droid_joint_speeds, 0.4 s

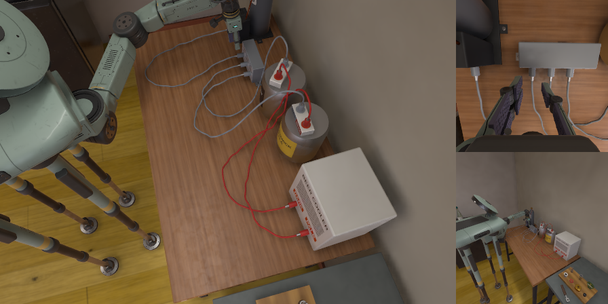R joints -46 99 79 70 -94 -96 -5, 856 103 117, 12 -4 -99, -34 -94 0, 36. Torso joints 552. Base. Camera 279 -676 1100, 24 36 -90, 82 -57 -1

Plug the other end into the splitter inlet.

[0.05, 0.20, -0.07, -0.17, -0.13, -0.15, 0.07, 0.70, 0.002, 0.000, 0.000, 0.000]
